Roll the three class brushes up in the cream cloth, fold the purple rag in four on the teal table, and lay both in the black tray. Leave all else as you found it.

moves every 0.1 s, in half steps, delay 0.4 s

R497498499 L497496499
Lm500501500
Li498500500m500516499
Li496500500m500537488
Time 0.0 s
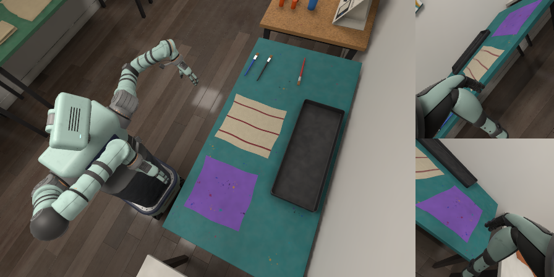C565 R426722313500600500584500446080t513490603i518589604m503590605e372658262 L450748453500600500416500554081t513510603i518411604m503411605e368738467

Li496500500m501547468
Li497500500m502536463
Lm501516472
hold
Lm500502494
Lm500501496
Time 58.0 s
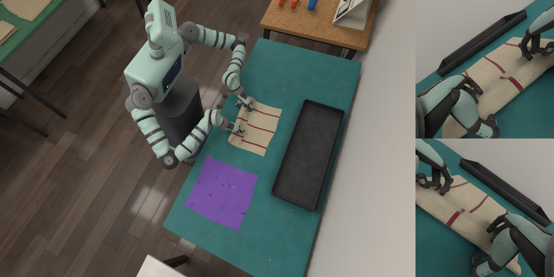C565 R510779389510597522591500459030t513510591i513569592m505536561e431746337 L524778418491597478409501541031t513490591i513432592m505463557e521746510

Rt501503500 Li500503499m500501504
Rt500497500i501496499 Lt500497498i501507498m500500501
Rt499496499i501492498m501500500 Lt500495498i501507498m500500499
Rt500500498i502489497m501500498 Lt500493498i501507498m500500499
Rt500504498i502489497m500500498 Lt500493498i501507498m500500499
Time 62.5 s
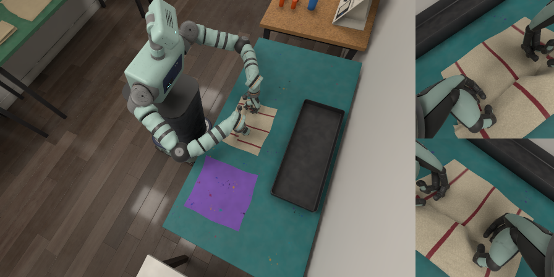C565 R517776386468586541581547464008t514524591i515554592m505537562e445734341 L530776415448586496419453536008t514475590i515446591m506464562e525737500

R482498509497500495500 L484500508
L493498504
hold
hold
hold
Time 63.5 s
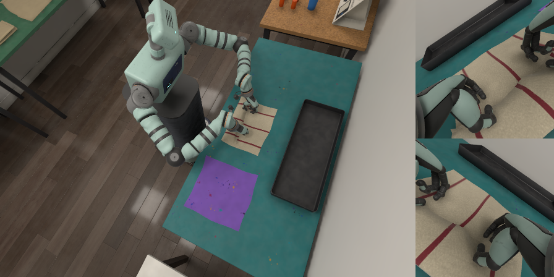C565 R517778386490595531589522461007t514525591i515554592m505537562e439740339 L530778415470594486411477540008t514475590i515446591m506464562e523742505

R488494506503500505500t498487500i498514499 L488494506503500505500t498513501i498486500
R488490506500500504500t499490500 L488492506504500503500
R494474501493500495500 L496474505502500490500t498506500
R499458494485498485500t500502499i500496500 L505456504498502479500t500497499i500504500
R499454489480498483500t501507499 L507454510498502474500t501494499
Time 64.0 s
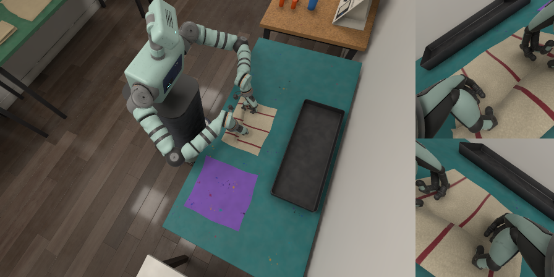C565 R516778386488594532589525461016t514519591i514559592m505537562e439739338 L529778416468594487411475539015t514480591i514441592m506464562e523742505

R493462486478498484500t501504499 L507460519502502474500
R483476480479498491500t501504500i501496500 L510476536507502478500i500504500
R476488472479498495500i500497500 L508488550510500484500
R470496468480500497500 L508496559512500485500i500502500
R466500470482500500500t499498500i500499500 L508500559512502485500t500502500i500502499
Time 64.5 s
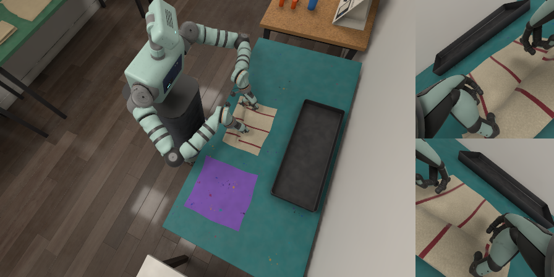C565 R515770385495597523590515460025t513513591i513565591m505537562e439735337 L529771417480597488409486540025t512486591i513435592m506464562e525737506

R467510479487500500500t500501499i501496499m500500499 L498510548510502488500t500499499i501505498m500500499
R471518492491500500500t500499500i500499500m499500500 L486518534506500495500t500501500i500501500m499500500
R482512500t500503499i500497499m500500499 L489512517t501499500i500499501
Rt500501500i499502500m500500501 L496502505502500499500m500500501
hold
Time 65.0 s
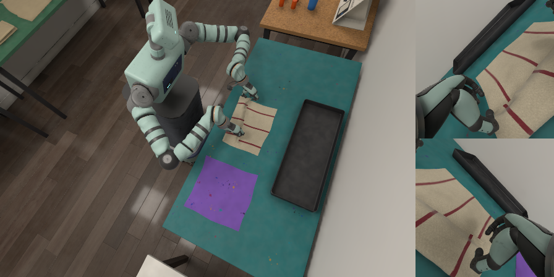C565 R508768377500600504591502459019t514517591i514561591m505537562e433732332 L533768431497600497409499541019t513483590i514439592m506464562e525733516

R498498501 Li500499500
R502500499t500502501i500498501 L498498501t500498500i500503500
R519506488500502500500t500501500i500499500 L503506501500502500500t500499500i500502499
R534512478500504500500t501505499i501495499m500500498 L508514503500504500500t500495499i501506498m500500498
R534518478t500502500i500499500m500500499 L510520502500504500500t500498500i500501500m500499500
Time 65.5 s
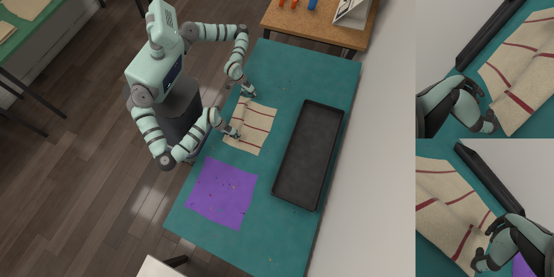C565 R505771376500600500591500459018t514518590i514560591m505537562e431733331 L531771436500600500409500541018t514482590i514439592m505464562e524734519

R525522483499504498500t501504499i501496499m500500499 L505522502t500496499i501504499m500500499
R513524491t500500501i500500501m500500501 L500526500t500500501i500499501m500500501
R502524499t500501500i500498500 L498526501t500499500i500502500
R498514501t501505498i501494498m500500498 L498514501t500501501i500498501
R498502501t500499500i500501500m500500501
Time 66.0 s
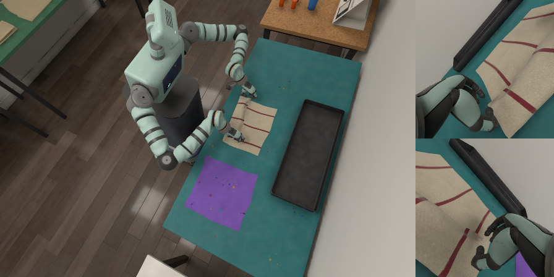C565 R511774372499600501591501458013t514521590i514557591m505537562e432735333 L533774436500600500410500543013t514479590i514444590m505464561e523736520

Rm500500501 L498498501
Rt500500501i500499501 Lt500497500i500503500
Rt500504501i500496501 Lt500495500i500505500
Li500505500
Rt500504500i500495500 Li500505500
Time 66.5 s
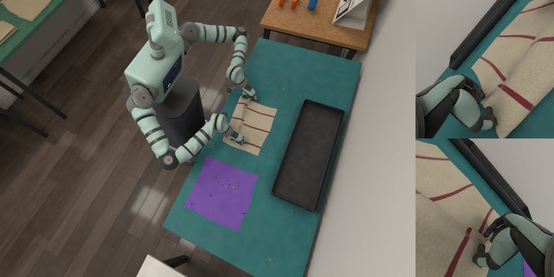C565 R513780370500600500590500456008t514525589i515554590m505537561e432738334 L533780436500600500410500543013t514478591i515443591m505464562e522739521

Ri500495500 Li500505500
Ri500495500 Lt500499500i500505500
Rt500502500i500495500 Lt500498500i500505500
Rt500502500i501495500 Lt500497500i500505500
Rt500503500i501495500 Lt500496500i500505500
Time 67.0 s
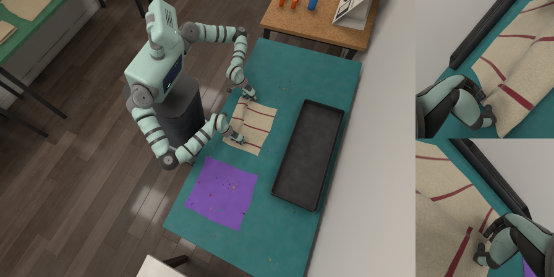C565 R513780371500600500590500456005t514526591i515552592m505537563e432738334 L533780436500600500410500543006t514474591i515448592m505464562e522739521

Rt500504500i501495499 Lt500496500i501505499
Rt500504500i500495499 Lt500496500i501505499
Rt500505500 Lt500496499i501505498
Rt500505499i501496498 Lt500495499
Rt501503498i501497498 Lt501497498i501504498
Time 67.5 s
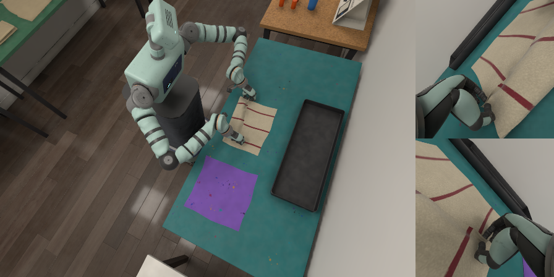C565 R513780371500600500590500456000t514530591i516544592m505537563e432738334 L533780436500600500410500543000t514471591i516455592m505464562e522739521

Rt501508495i502492494m500500498 Lt501492496i501508495m500500498
Rt501512492i502488491m500500497 Lt502488493i502512492m500500497
Rt502513492i503488491 Lt502487492i502512491
Ri503488491m500500497 Lm500500497
Rm500500497 Lm500500497
hold
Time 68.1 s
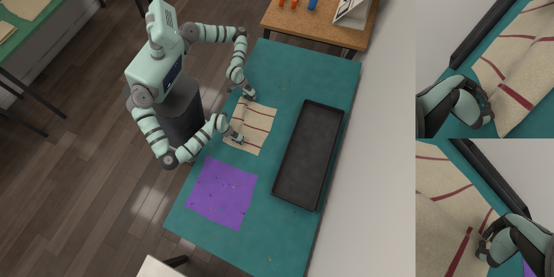C565 R513779371500600500590500456000t515532591i516542592m505537562e432738334 L533780436500600500410500543000t515469591i517458592m505464561e522739521

Rm500500497 Lm500500497
hold
Rm500500497 Lm500500497
hold
Rm500500498 Lm500499498
Rm500501498
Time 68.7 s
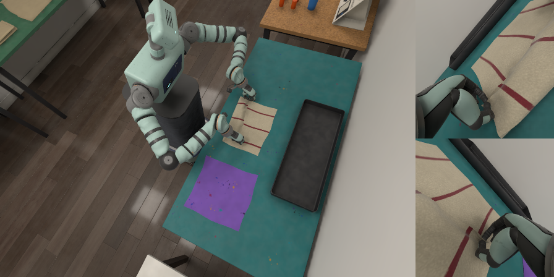C565 R513780371500600500590500456000t515532591i516542592m506537557e432738334 L533780436500600500410500543000t515469591i516458592m506463556e522739521

Lm500499499
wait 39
R490476503503500505500 L494478501502502504500
R481454503506500511500 L489458501505502509500
R477446503505500513500 L486452503506500511500
R471448506504500512500 L485454501506500511500
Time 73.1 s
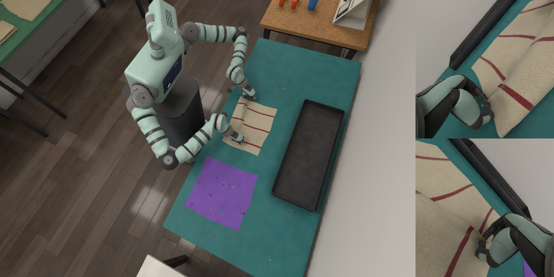C565 R513780371500600500590500456000t515532591i516542591m506538553e432738334 L533780436500600500410500543000t515469591i516458592m506462553e522739521

R467450506506500511500 L485456501506500511500
R465452507506500511500 L483458502506500511500
R467456506505500509500 L483464502506500511500
R471462506505500509500 L485468501505500509500
R484476504 L491480500
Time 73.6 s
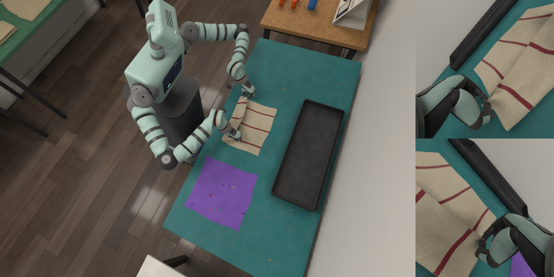C565 R508769371492600503590509457000t515532591i516542591m506538553e433730332 L531771436493600504410492544000t515469591i516458592m506462553e524732519

R494490501 L496492500
hold
hold
hold
R502498499501500502500 L502498499501500502500
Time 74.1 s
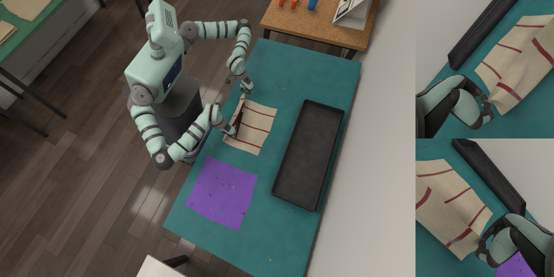C565 R500759373485599507589517457000t515532591i516542591m506538553e431721329 L527763437485599507411483543000t515469591i516458592m506462553e526724517

R520502490504500507500 L521500489504500507500e499512485
R537508481506500512500 L543502478506500512500e501516472
R543518475508500516500 L550510474508500516500
R542526476508500516500 L546520476508500516500
R535532480506500512500 L539526480506500512500
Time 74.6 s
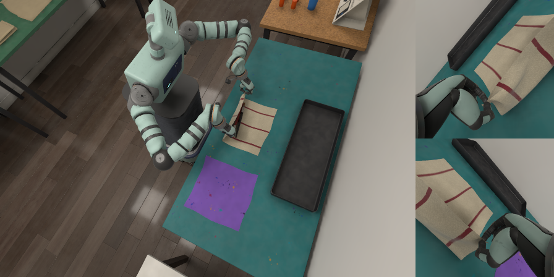C565 R500759372484598508589518457000t515532591i516542591m506538553e431721329 L527763436484598508411482543000t515469591i516458592m506462553e527724517

R528538485506500511500 L532530483504500512500
R521540489505500509500 L524534490503500510500
R516540492504500507500 L519534493504500507500
R512538494503500505500 L514534493503500505500
R511534494503500505500 L511532494503498505500
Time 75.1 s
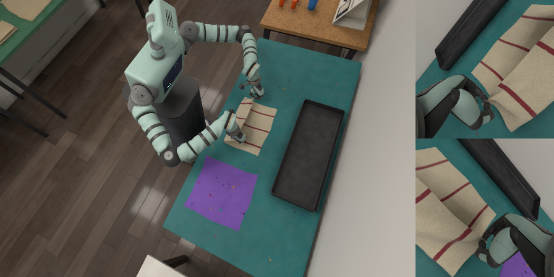C565 R511766367470594515585534459000t515532591i516542591m506538553e439725334 L539767430470594515415466541000t515469591i516458592m506462553e527728508

R505520497 L505518497
hold
hold
hold
hold
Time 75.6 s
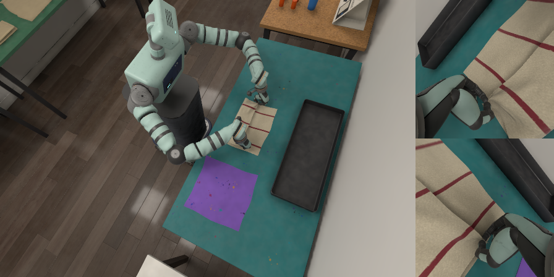C565 R516777364462591519582542461000t515532591i516542591m506538553e443731338 L545778428462591518418458539000t515469591i516458592m506462553e526733502

hold
R500494500500498500500t501511493i502491493m500500501 L502494499t501489494i502509493m500500501
R505490497498496496500t500503497i500500498m500500502 L505490497498498496500t501497497i501500497m500500502
R516494496491498482500t500494499i499511500m500500505 L513494491491496482500t500506499i499489499m500500505
R526498493483500468500t499490501i498514501m500499505 L521498484485498467500t500510501i498486500m500500507
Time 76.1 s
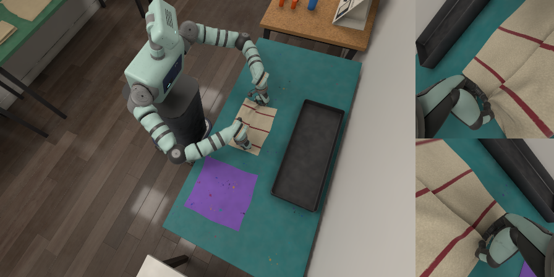C565 R516778364462591519582542461000t515532591i516542591m506538553e443731339 L545778428462591518418458539000t515469591i516458592m506462553e526734502

R536496495484500465500t499489502i498514501 L526496477485500467500t500511502i498487501
R539490498489500470500t500498500i500503500m500500505 L525490471485500472500t500503501i499497501m500500504
R528468510496500475500t500496499i500504500m500500504 L510470472481500481500t499504500i499496500m500501503
R510450524504502478500t499492500i499507500 L488450477478498489500t499508500i499492500
R489450535508502480500t498488501i498513500e484506490 L466450486480498492500t498513500i498487500
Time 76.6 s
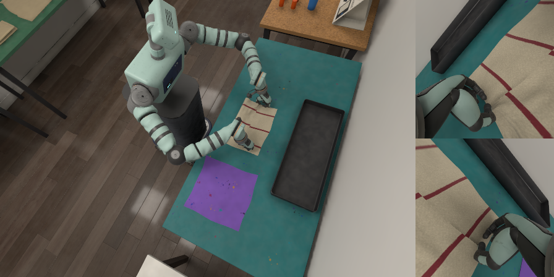C565 R522778362477597511588525459007t515526591i515553591m506537558e442733338 L550778424477597511412475540008t515475590i515447591m506462559e525735503

R469464541509500482500t498490501 L449464493482500496500
R457482547509500486500t499493500 L436482498484500499500
R448494552509500491500 L426494500488500502500
R445500554508500494500i500501500 L422500502490500503500
R445502554509500495500 L422500502489500501500
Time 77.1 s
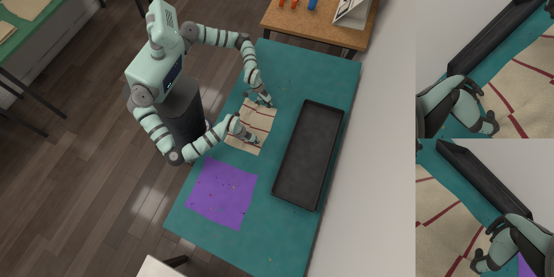C565 R526769368499599511591506458024t513515591i513565592m506537562e440734337 L548769418491599493409495542025t513486591i513435592m506463562e525736504

R445500554508500494500 L423500504489500501500
R447500550508500494500 L429500503492500502500
R467500531 L456498503495500503500
hold
hold
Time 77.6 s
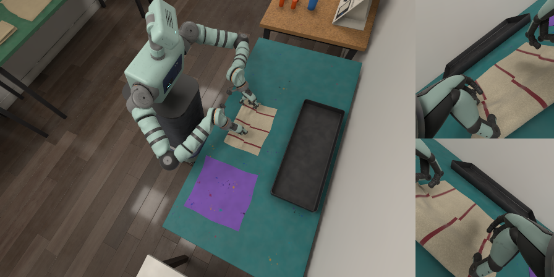C565 R512768382508598519591501458030t513510591i513569591m506537562e433738334 L528768417491598481409500542030t513490591i513431592m506463562e524740508

L500498500
R498500501i500501500 L499500498t500502501i500498501
R502514495502506499500 L505514488500504500500
R508528489504510498500 L512528480498508501500t500502501i500498501
R507532492 L510532486498508501500
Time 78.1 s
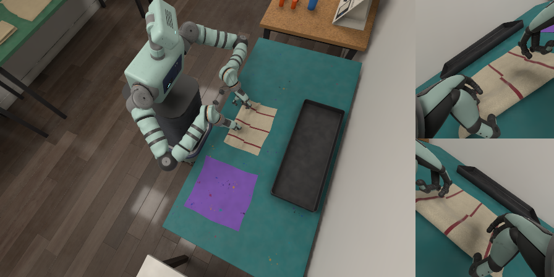C565 R506768388510597522591500458030t513510591i513569591m506537562e430740334 L520769417490597478409500542030t513490591i513431592m506463562e523742507

R501532497 L504530495497504499500
R498528501 L500528500
R498524501 L498524501
R498514501 L498514501
L498502501
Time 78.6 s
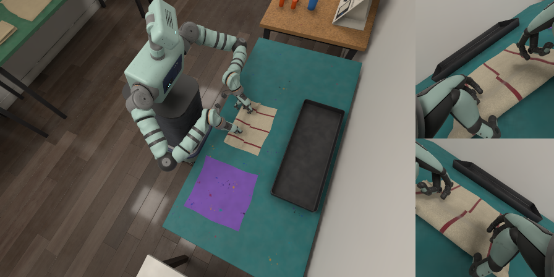C565 R508775386511597523589500454031t513510591i513570591m506537562e429743334 L523775414488597478411500546034t512492592i513429593m506463562e521745507

hold
Rt500502499i500497500 Lt500497499i500503499
Rt501507499i501492500 Lt501491498i501508498
Rt501511499i501488500 Lt501488499i501512499
Rt502512500i502488500 Li501510499
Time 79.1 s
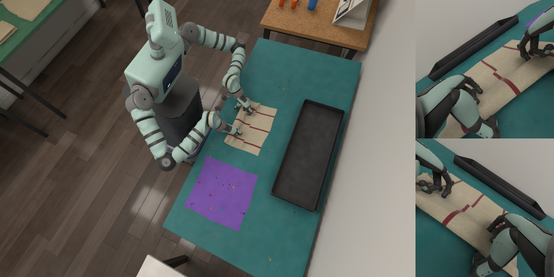C565 R508780386512597523589500454031t513510591i513570591m506537562e427747335 L523779414489597477411501546034t512492592i513429593m506463562e520749508

Ri501488500 Lt501490499i501512500
Rt500501500i500498499 L498502501t500500499i500502499
Rt500501498i501495497m500500499 Lt500497498i501505498m500500499
Rt500506497i501491496m500500497 Lt500495498i501507497m500500497
Rt501508497i502490496
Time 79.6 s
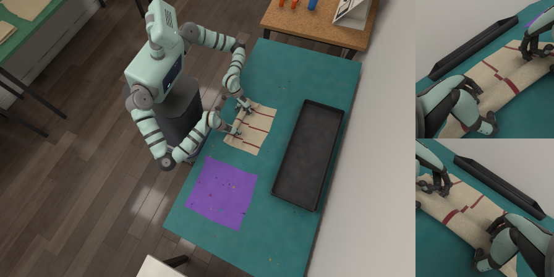C565 R508780386512597523589500454019t514517591i514561592m506537562e427747335 L523779414489597477411501546023t513485591i513437592m506463562e520749508

Rm500500497 Lt501493499i501507498m500500497
Ri502491497m500500497 Lt501492498i501508497
Lt501491498i502509497m500500497
Ri501491497m500500498
Rt501508497m500500498 Lm500500498
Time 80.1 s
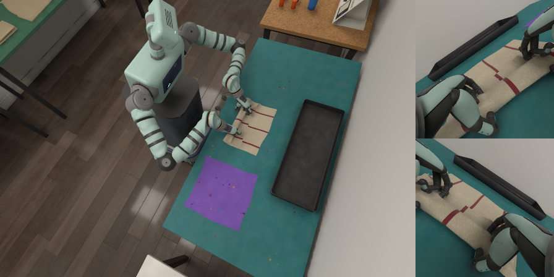C565 R508780386512597523589500454018t514517591i514558592m506537559e427747335 L523779413489597477411501546022t513485591i514439592m506463560e520749508

Li501509497m500500498
Ri502491497m500500498 Lm500500498
Lm500500498
Lm500500498
Lm500500498
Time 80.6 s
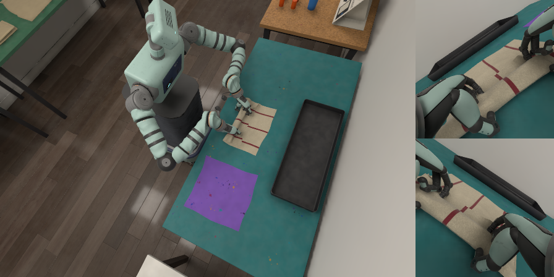C565 R508780386512597523589500455017t514518591i514558591m506537555e427747335 L523779414489597477411501546022t513485591i514440592m505462556e520749508

R501492502504502507500 L498496501505498509500
R501484502511502521500 L500488500511498521500
R502478499516500530500 L502480499516500530500
R502476499519500533500 L500474500519500535500
R500474500521500536500 L500472500519500537500
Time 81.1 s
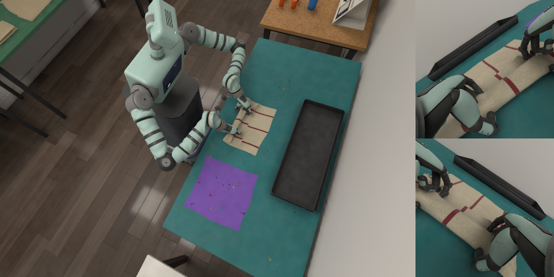C565 R507780386511597523589501454017t514518591i515558591m506538554e427747335 L522779414487597477411499546022t513485591i514440591m505462554e520749508

R500472500520500539500 L502470499521500536500m500500499
R500470500520500539500 L502470499522500538500t501493497i501507498
R500472500520500539500 L500472500520500539500
R502476499519500535500 L502474499519500537500
R504478498518502531500 L504478498518500534500t501492498i501508498
